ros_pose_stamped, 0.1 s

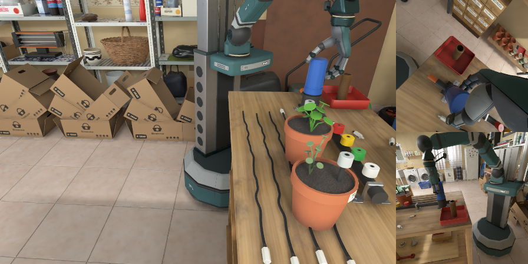R 609 -150 991, -43 -43 -80, 56 57 -60, 65, tips 15 5 124, 21 85 125, 4 86 125. Base. Camera 1095 -966 1249, -72 49 -50, 57 82 -1
pose: {position: {x: 0.6090, y: -0.1503, z: 0.9907}, orientation: {x: -0.361, y: -0.877, z: 0.294, w: 0.122}}
gripper: {position: 0.0649}
thumb: {thumb_x: 0.0145, thumb_y: 0.0054, thumb_z: 0.1242}
index: {index_x: 0.0213, index_y: 0.0846, index_z: 0.1252}
middle: {middle_x: 0.0036, middle_y: 0.0859, middle_z: 0.1250}
base: {forward: 0.0000, left: 0.0000, turn_left: 0.000}

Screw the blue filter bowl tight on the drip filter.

pose: {position: {x: 0.6091, y: -0.1531, z: 0.9896}, orientation: {x: -0.564, y: -0.763, z: 0.255, w: 0.187}}
gripper: {position: 0.0499}
thumb: {thumb_x: 0.0161, thumb_y: 0.0250, thumb_z: 0.1233}
index: {index_x: 0.0205, index_y: 0.0721, index_z: 0.1243}
middle: {middle_x: 0.0041, middle_y: 0.0790, middle_z: 0.1244}
base: {forward: 0.0002, left: 0.0000, turn_left: -0.001}
